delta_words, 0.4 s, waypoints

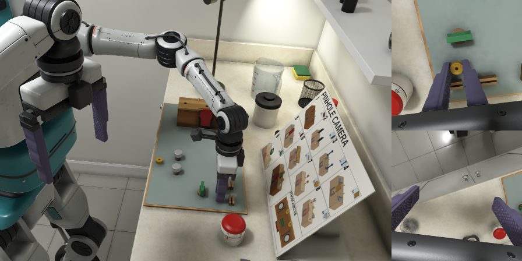R -187 457 510, 0 100 0, 50 0 86, 128. L 128 763 715, 0 100 0, 4 0 100, 20. Base. Camera 789, 5 60 80, 100 -8 0

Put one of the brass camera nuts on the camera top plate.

R right 0 L up 24 away 5 tipaway 0 close 20 B499500500
